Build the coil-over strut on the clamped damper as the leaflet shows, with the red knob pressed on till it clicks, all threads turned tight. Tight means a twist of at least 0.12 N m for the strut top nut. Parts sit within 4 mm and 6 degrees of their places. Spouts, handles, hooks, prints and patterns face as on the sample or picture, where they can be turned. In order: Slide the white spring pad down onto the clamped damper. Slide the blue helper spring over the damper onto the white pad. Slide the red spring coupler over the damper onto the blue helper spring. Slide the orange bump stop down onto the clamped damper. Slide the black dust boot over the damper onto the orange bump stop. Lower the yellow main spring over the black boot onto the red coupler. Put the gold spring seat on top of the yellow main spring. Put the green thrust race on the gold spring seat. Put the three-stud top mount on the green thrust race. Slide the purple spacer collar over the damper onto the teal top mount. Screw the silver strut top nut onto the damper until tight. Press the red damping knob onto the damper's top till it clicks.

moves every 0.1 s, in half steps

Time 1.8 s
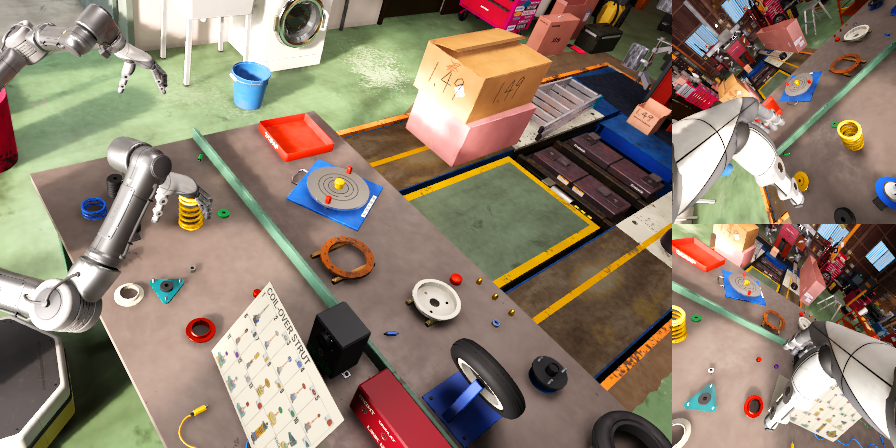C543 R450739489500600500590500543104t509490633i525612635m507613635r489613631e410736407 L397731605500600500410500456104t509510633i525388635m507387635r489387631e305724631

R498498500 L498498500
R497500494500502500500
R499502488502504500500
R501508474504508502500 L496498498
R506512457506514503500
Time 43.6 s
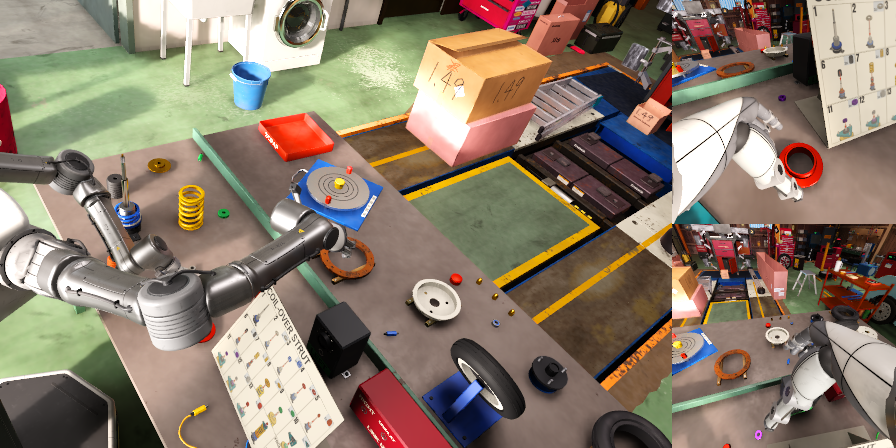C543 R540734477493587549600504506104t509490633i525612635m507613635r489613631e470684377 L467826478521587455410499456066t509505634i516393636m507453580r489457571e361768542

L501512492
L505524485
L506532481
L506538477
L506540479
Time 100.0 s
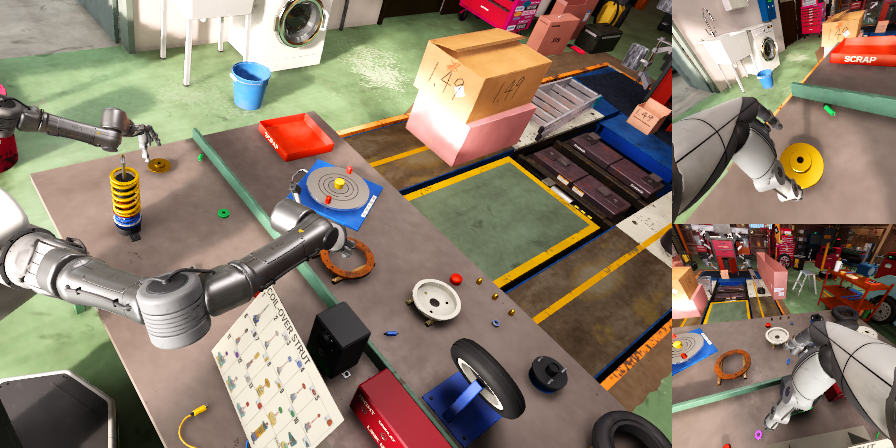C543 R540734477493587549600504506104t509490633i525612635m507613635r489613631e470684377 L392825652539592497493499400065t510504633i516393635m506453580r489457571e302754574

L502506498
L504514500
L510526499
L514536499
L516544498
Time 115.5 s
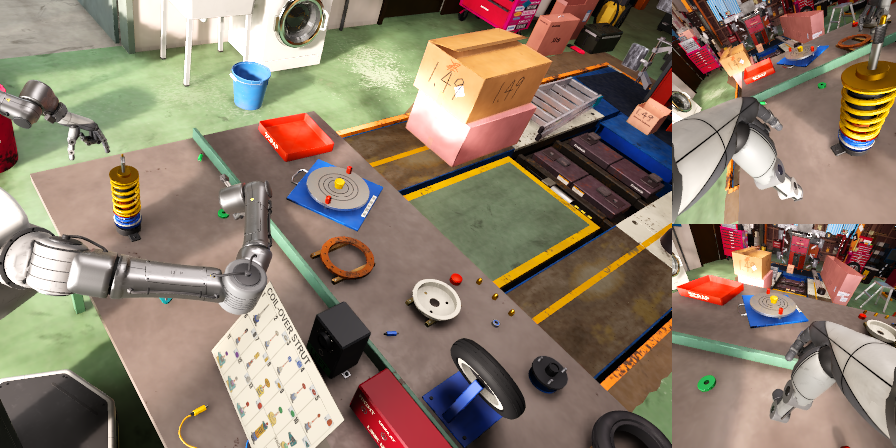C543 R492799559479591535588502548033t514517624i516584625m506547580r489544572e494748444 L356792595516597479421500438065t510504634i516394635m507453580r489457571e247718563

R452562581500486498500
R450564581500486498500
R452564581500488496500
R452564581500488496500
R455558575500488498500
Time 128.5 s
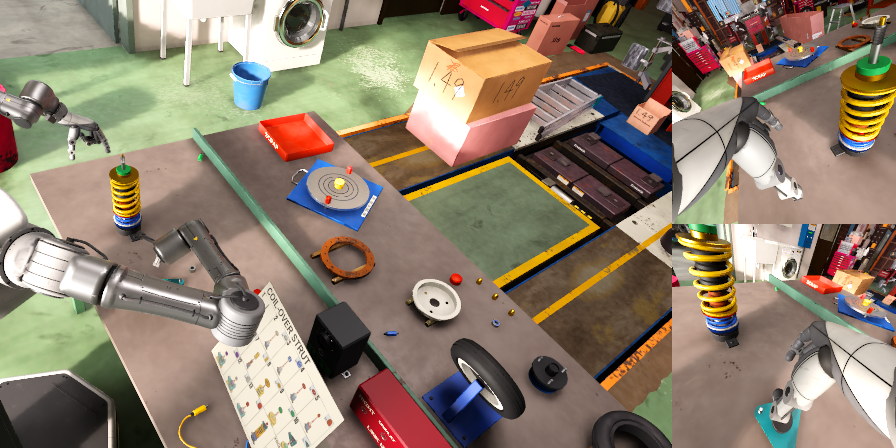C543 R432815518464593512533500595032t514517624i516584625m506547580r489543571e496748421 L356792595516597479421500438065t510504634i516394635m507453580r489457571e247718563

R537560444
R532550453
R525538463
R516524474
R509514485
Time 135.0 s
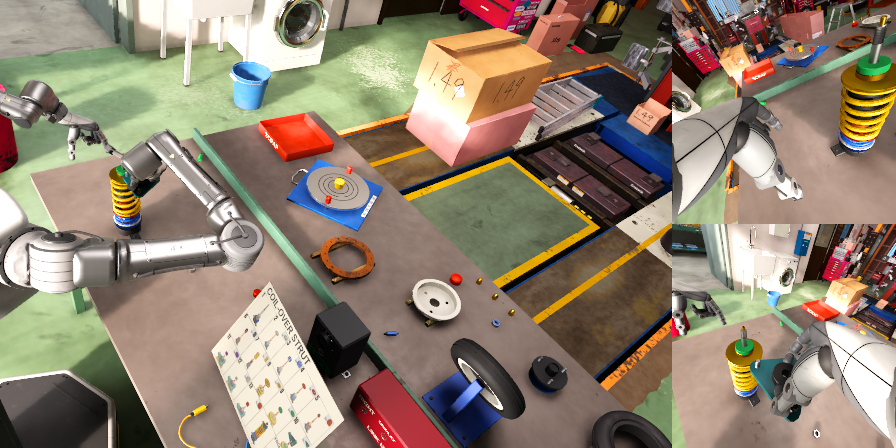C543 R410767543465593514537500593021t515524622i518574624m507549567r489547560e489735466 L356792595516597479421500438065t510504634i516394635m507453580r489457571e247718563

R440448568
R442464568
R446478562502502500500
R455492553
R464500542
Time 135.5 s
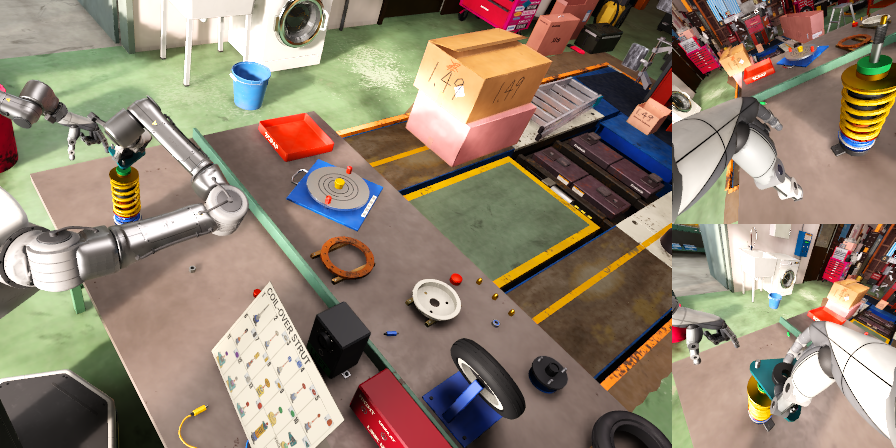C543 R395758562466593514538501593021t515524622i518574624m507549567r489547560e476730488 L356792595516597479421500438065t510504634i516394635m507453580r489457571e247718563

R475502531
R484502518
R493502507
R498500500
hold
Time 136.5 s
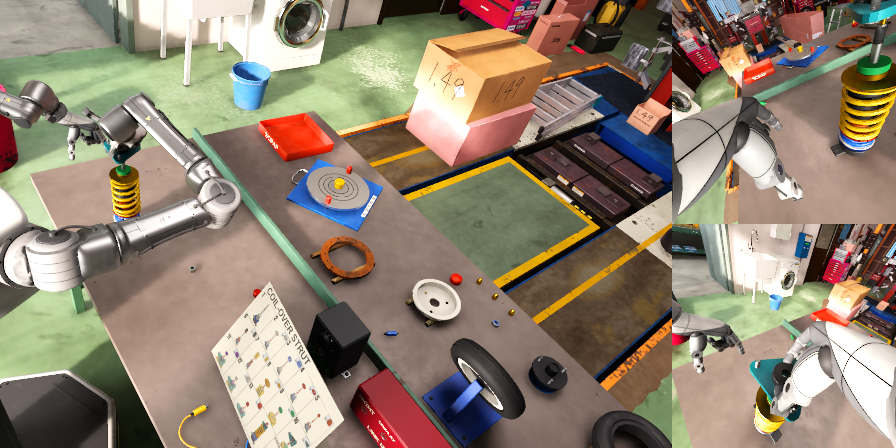C543 R391759567465593514538500592021t515524622i518574624m507549567r489547560e472731492 L356792595516596479421500438065t510504634i516394635m507453580r489457571e247718563

hold
hold
hold
R502496498
R502498498
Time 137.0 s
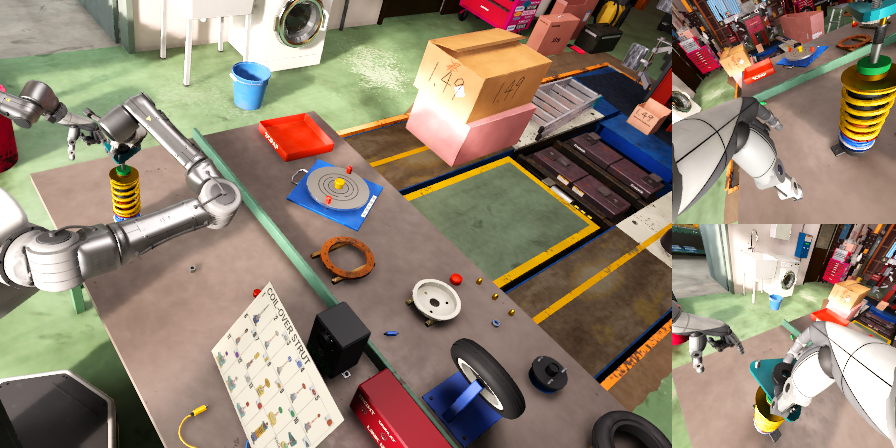C543 R391759567465593514538500592021t515524622i518574624m507549567r489547560e472731492 L356792595516596479421500438065t510504634i516394635m507453580r489457571e247718563

R502502498500498500500
R500504498500496500500
R500508498
R500512498500498500500
R502514496
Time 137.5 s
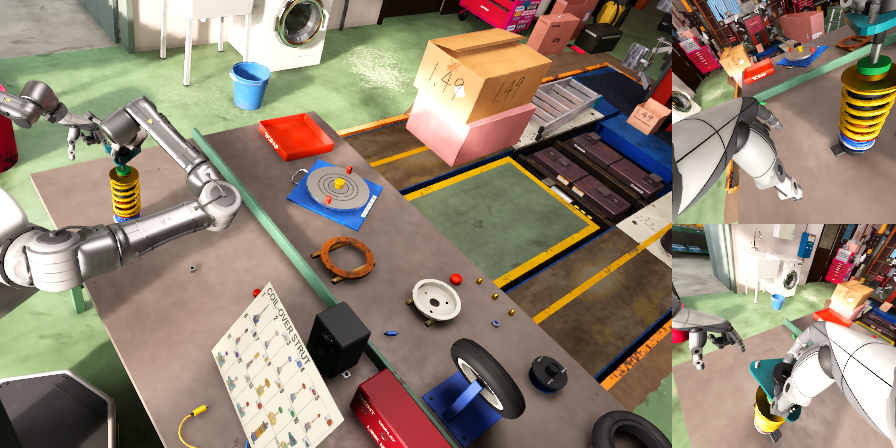C543 R391762568465593513536500593021t515524622i518574624m507549567r489547560e472733492 L356792595516597479421500438065t510504634i516394635m507453580r489457571e247718563

R502516496
R502522496
R502530496
R502536496
R502538496
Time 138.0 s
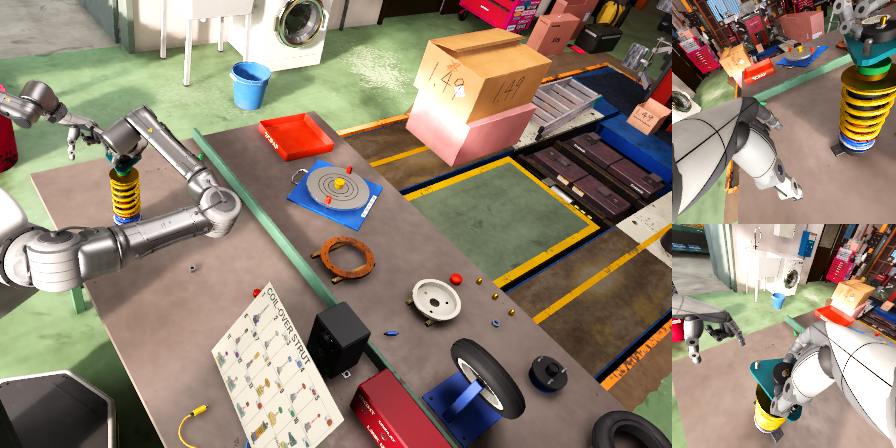C543 R391770567465593513536500593021t515524622i518574624m507549567r489547560e473737491 L356792595516596479421500438065t510504634i516394635m507453580r489457571e247718563

R502532496
R500522498
R500512498
R502508496t502511498i502489496
Rt501504500i501496499
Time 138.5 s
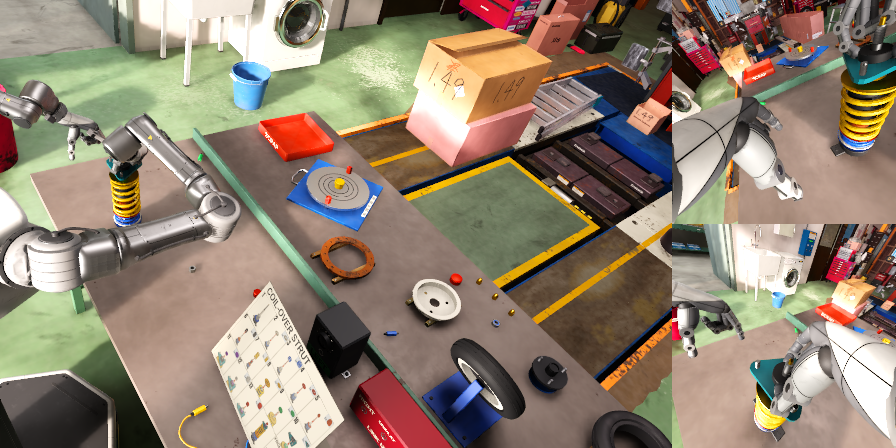C543 R391776567465593514536500593021t515524622i518574624m507549567r489547560e473741490 L356792595516597479421500438065t510504634i516394635m507453580r489457571e247718563

Rt500499500i500501500
hold
R500500498t500499500
Rt500499500i500501500
Rt500498500i500502500
R502496496t499495502i499507500m500499502r500499502
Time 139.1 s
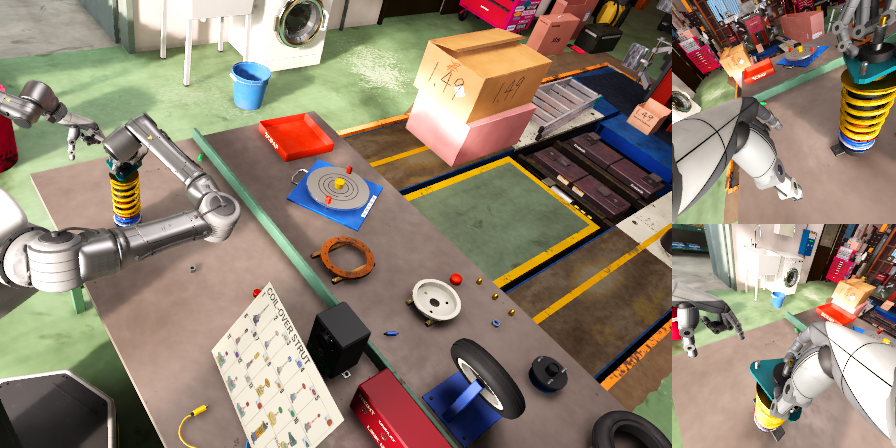C543 R391776567465593513536500593025t515521622i518576624m507549567r489547560e473741490 L356792595516597479421500438065t510504634i516394635m507453580r489457571e247718563

R502492496t499494502i498509499m500499506r500498505
R500492498t499494503i499506500m500500507r500499505
R500494498i499501500m500500507r500499506
Rt500501499i500499500m500500506r500499506
R502498496m500499505
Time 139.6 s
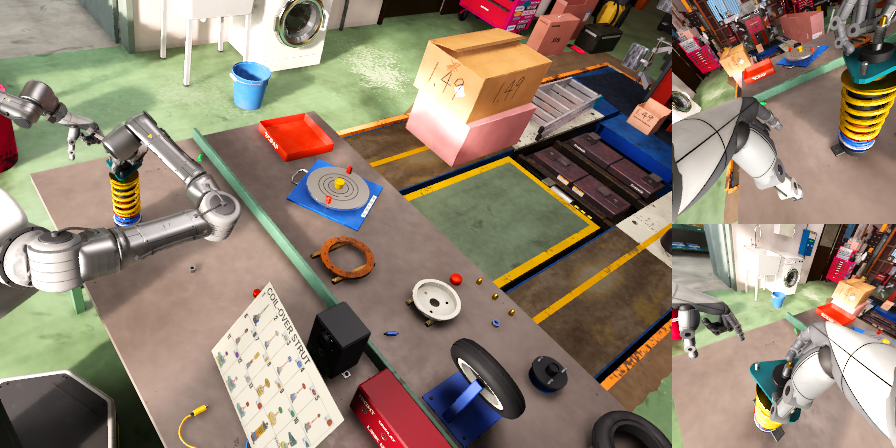C543 R391775567465593513536500593033t514516624i516583623m507547577r489545569e473740490 L356792595516596479421500438065t510504634i516394635m507453580r489457571e247718563

R502498496r500499503 Li500502500
R502492496t500502499m500500502r500499502 L502496502t501496500i500505500
R504486496 L503492508t501493500i500508500
R509474493 L504488516498500498500t502490500i500510500
R515464490500500498500 L504484522t502490500i500510500
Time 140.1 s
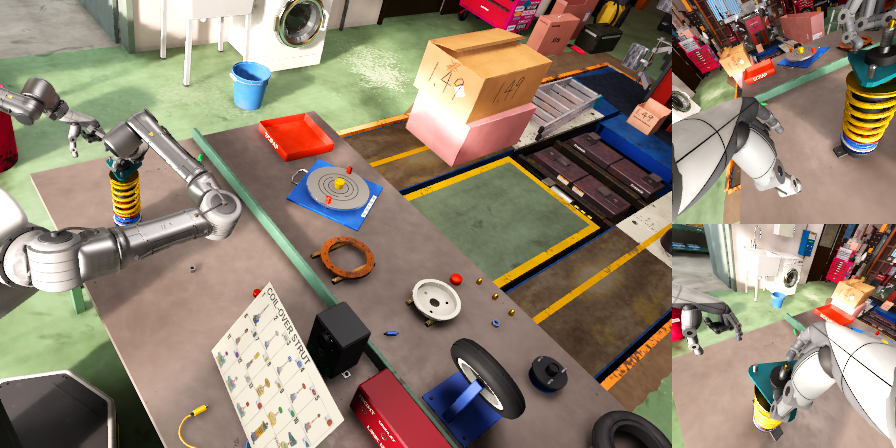C543 R392772567465593513536500593030t514519622i516582623m507547580r489543571e473738490 L357791597517596479421500438054t511497634i516403636m507453580r489457571e248717563

R521452484497502492500 L507480527t502490500i500511500
R522446476495504488500 L507480527500502498500t502490500i500511500
R527442467492506485500 L505480528498502498500t502490500i500511500e521486510
R531442463492506481500 L505482526t502491500i500505500e521486510
R530448461492506479500 L506484520t501492500i500505500
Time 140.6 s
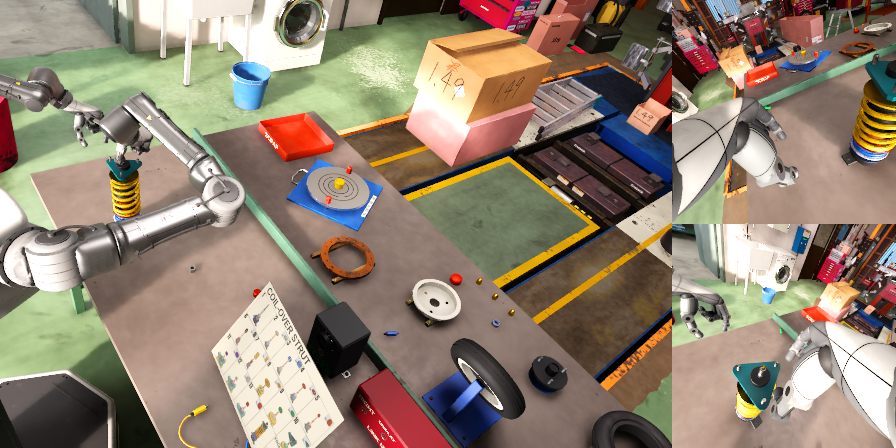C543 R398759561476596510539500592030t514519622i516582623m507547580r489543571e475725489 L358787605518596477421500439031t513482634i516418636m507453580r489457571e251714565

R526460461490506479500 L503490512500500500500t499501500i500504500
R521472464490506483500 L503494506t500492498i501515497m500500498r500500498
R517482468492506485500 Lt500501500i500502500m500500501r499500500
R512490477495504488500 Lt501497500r500500501
R507494485e494498505 Lt500495500i500501500m500500501r500500501
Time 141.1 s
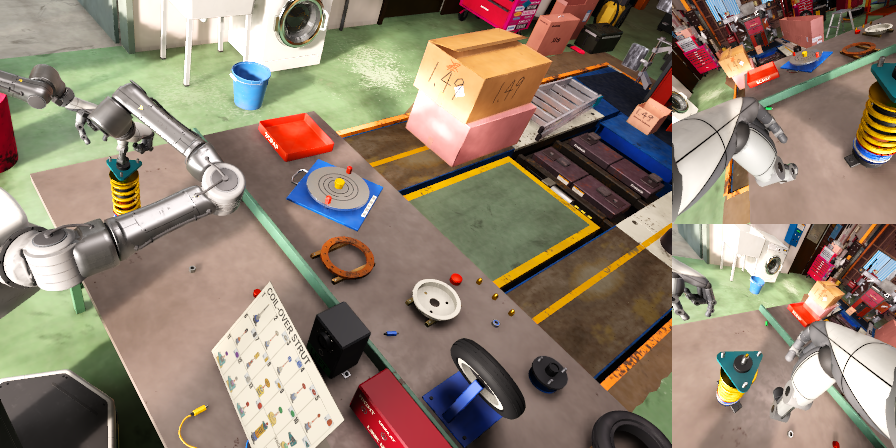C543 R404753553491599505544500590030t514519622i516582623m507547580r489543571e475715488 L358786607518596477421500439023t514478634i517424635m507453580r489457571e252713565

R503496492498500496500 Lt500498500i499498500
Li500498500
hold
hold
L500496496
R502490496e500496500 L500490496e504494504
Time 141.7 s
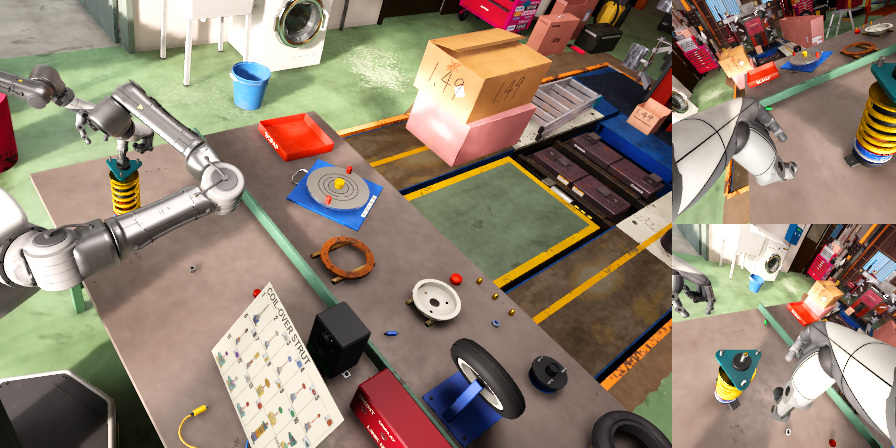C543 R404753552492600504544500590030t514519622i516582623m507547580r489543571e474715489 L358786607518596477421500439022t514476634i517422635m507453580r489457571e252713565

R502476496e502482500 L502476496e506480503
R502460496e500466500 L502460496e506464503
R500450496e500456500 L502446496e504456502
R500444496e500454500 L500442496e504456502
R500452496e500460500 L500452496e504462504
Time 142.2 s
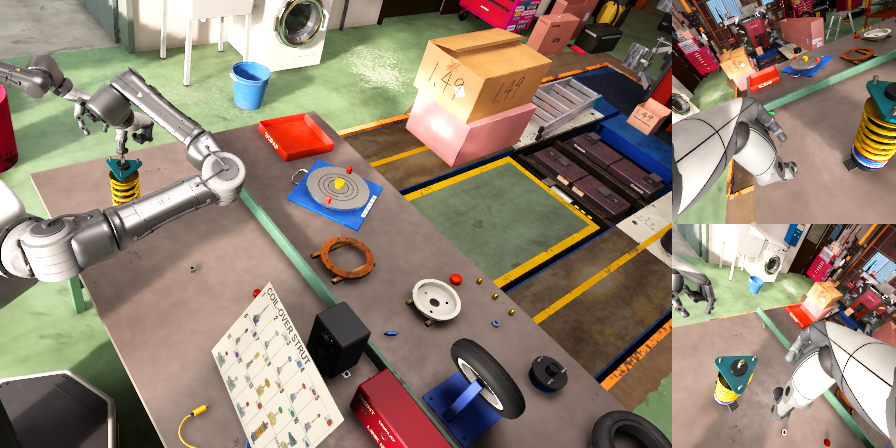C543 R404743552492600504544500590030t514519622i516582623m507547580r489543571e474706489 L358776607518596477421500439022t514476634i517422635m507453580r489457571e252704565

R502456498e500460500 L502458498e506462503
R502462498e500464500 L502462498e507464505
R502458498e502462500 L502456498e506460503
R502456496e500462500 L500456496e504460504
R502454496e500460500 L502454496e506460503
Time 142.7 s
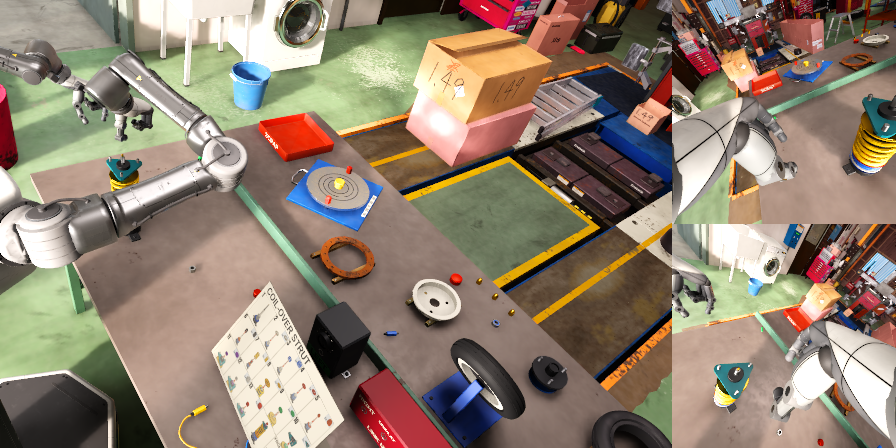C543 R404732553492600504544500590030t514519622i516582623m507547580r489543571e474695489 L358765607518596477421500439022t514476634i517422635m507453580r489457571e252693565

R500460496e500464500 L502460496e507464505
R500466496e500468500 L502464496e507464505
R502476496e502476500 L500476496e507472505
hold
hold
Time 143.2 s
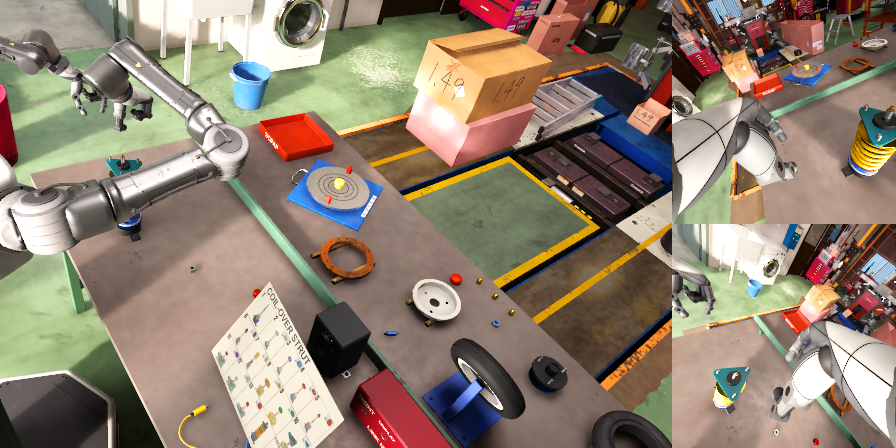C543 R404725552492600504544500590030t514519622i516582623m507547580r489543571e474688489 L358758607518596477421500439022t514476634i517422635m507453580r489457571e252685565

L502498498
hold
R500498496
B500499499
B501493495
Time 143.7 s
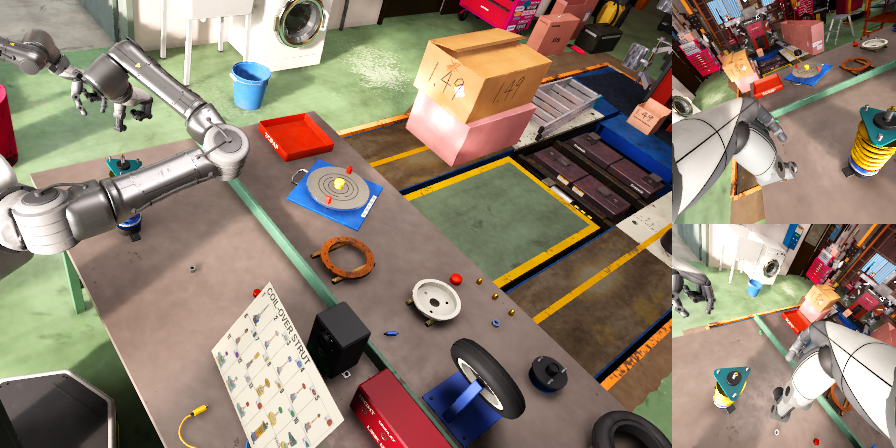C543 R404725552492600504544500590030t514519622i516582623m507547580r489543571e474688489 L358758607518596477421500439022t514476634i517422635m507453580r489457571e252685565

B501483489
B502471482
B503462475
B503453468
B503445463
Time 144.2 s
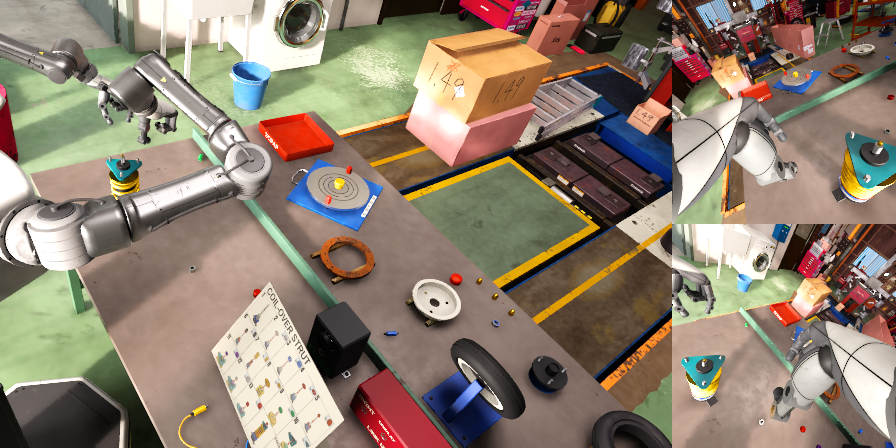C543 R427725541492600504550500586030t514519622i516582623m507547580r489543571e493688472 L385758599516596475416500445022t514476634i517422635m507453580r489457571e276685565

B503438460
B504434457
B503430454
B503428452
B503428452
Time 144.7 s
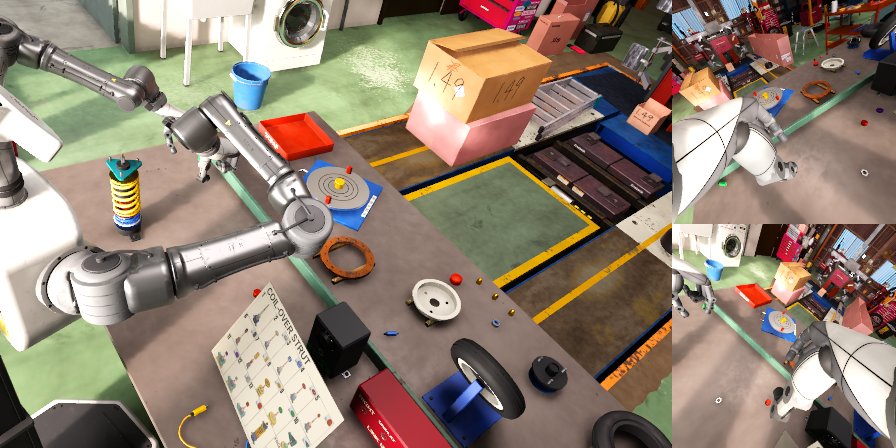C543 R472725511493600506563500578030t514519622i516582623m507547580r489543571e526688432 L440758574512596473409500459022t514476634i517422635m507453580r489457571e327685557

B503430453
B503433455
B503437458
B503443462
B503451467
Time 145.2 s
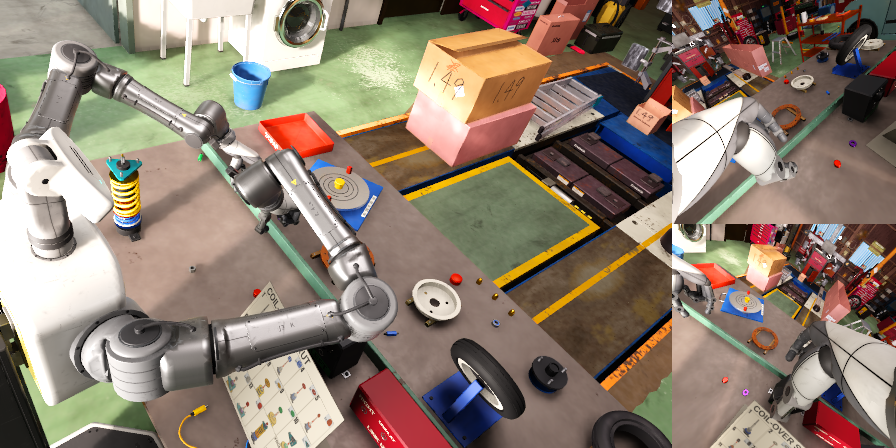C543 R510725476494600507574500568030t514519622i516582623m507547580r489543571e553688388 L487758544508596472404500472022t514476634i517422635m507453580r489457571e376685542

B503460473
B502470480
B502479486
B501490493
hold
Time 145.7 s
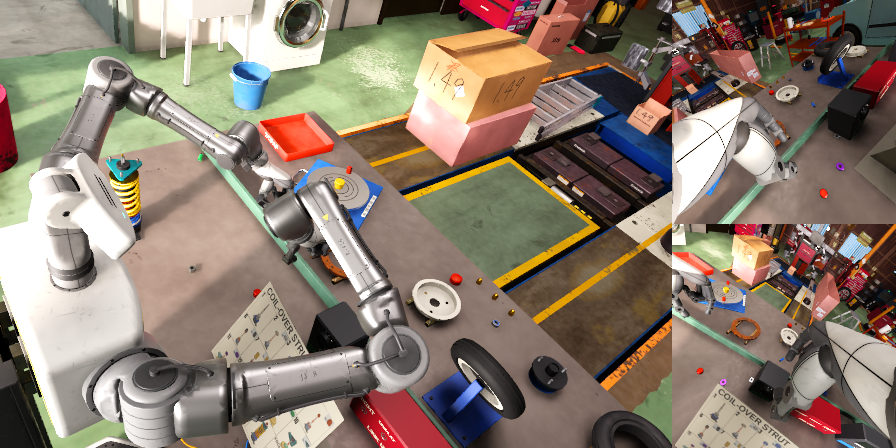C543 R528725455494600508579500562030t514519622i516582623m507547580r489543571e563688368 L511758524505596472402500480022t514476634i517422635m507453580r489457571e396685534

hold
hold
hold
hold
hold
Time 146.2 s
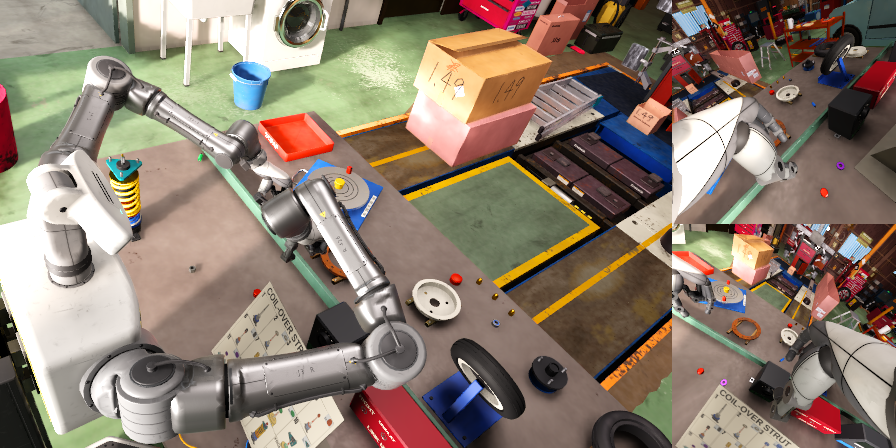C543 R527725456494600507579500562030t514519622i516582623m507547580r489543571e563688368 L510758525506596471402500480022t514476634i517422635m507453580r489457571e396685534

Lt499503501i499496501
Lt498512502i499486502
Lt496522501i499478501
Lt496526499i501472498
Lt497522497i501479497
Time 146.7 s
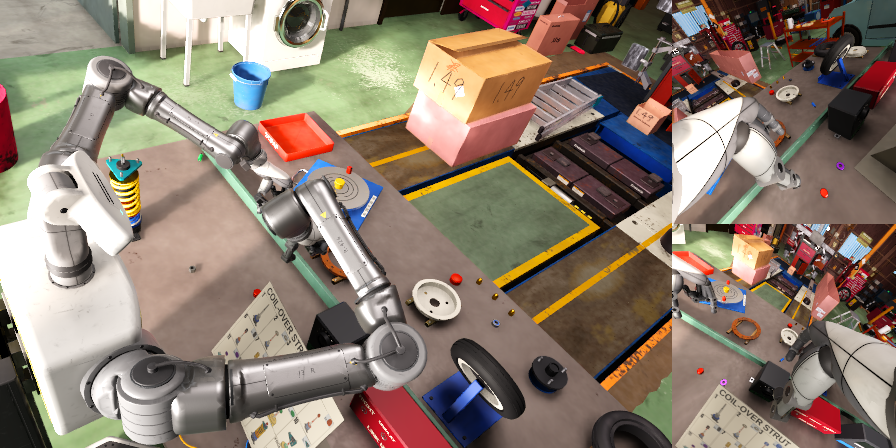C543 R527725456494600507579500562030t514519622i516582623m507547580r489543571e563688368 L510758525506596471402500480054t511496635i516400637m507453580r489457571e396685534

Lt498514498
hold
hold
hold
hold
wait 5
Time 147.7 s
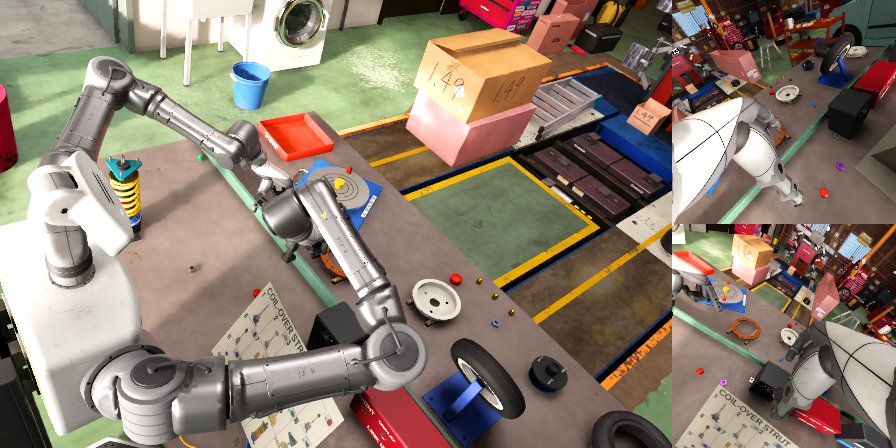C543 R527725456494600507579500562030t514519622i516582623m507547580r489543571e563688368 L510758525506596471402500480073t509510633i516388634m507453580r489457571e396685534

L499504494t501497501i500505501
L501512490t501493501i500509501
L506528483t502490501i500511501
L510540479498500500500t502489500i500511500
L513558473t502491500i500510498
